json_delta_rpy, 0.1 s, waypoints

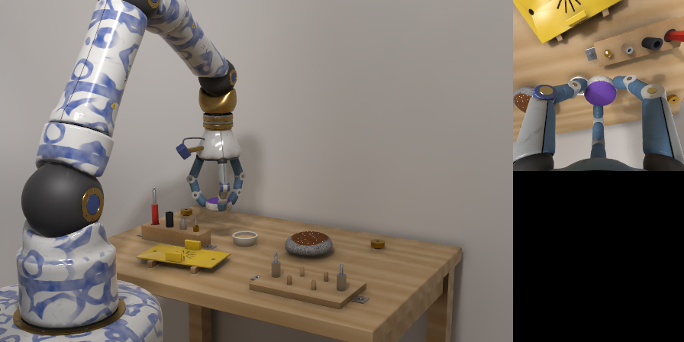R 530 57 88, 1 1 -100, 70 71 2, 45, tips 0 -27 146, 28 16 146, -28 16 146. Base. Camera -644 -755 454, 83 51 -21, 52 -85 -1

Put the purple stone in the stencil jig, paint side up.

{"arm": {"position": {"x": -26.9, "y": -49.5, "z": 0.6}, "rotation": {"roll": -0.3, "pitch": 0.5, "yaw": -8.2}, "grip": 0.22, "thumb": {"thumb_x": 0.0, "thumb_y": 11.3, "thumb_z": -4.6}, "index": {"index_x": -17.1, "index_y": -8.9, "index_z": -6.6}, "middle": {"middle_x": 17.1, "middle_y": -9.8, "middle_z": -6.8}}, "base": {"forward": -0.1, "left": 0.1, "turn_left": 0.0}}
